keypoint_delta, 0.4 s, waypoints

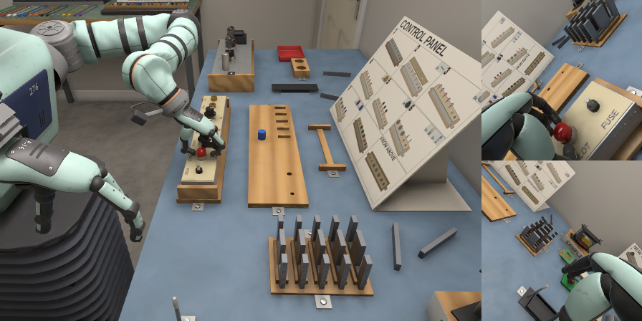R -163 261 245, -1 100 0, 100 1 -1, 81, tips 13 -10 103, 18 89 104, 3 90 105. L -86 415 588, 0 100 0, -99 0 11, 18, tips 13 -18 90, 14 -61 92, 6 -37 62. Base. Camera 457, -1 59 81, 100 1 0

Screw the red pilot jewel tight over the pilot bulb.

R500500500 L500501500508501499491501501t501495500i501507500m500500501
